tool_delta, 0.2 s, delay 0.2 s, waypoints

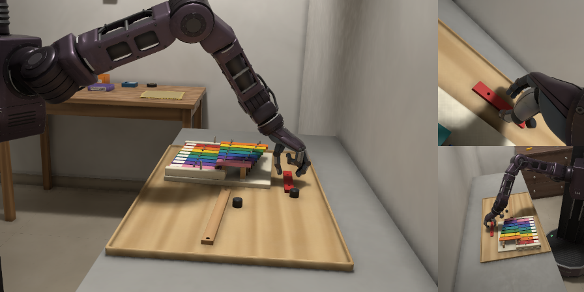R 187 364 1082, 0 100 0, 99 0 -10, 32, tips 13 17 105, 20 61 106, 6 62 105, -9 34 55, -18 33 50. Base. Camera 401, 1 27 96, 100 -4 0

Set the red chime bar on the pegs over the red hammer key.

R500501515500500500501t500500500i500500500m500500501r500500499l500500500 B500500500
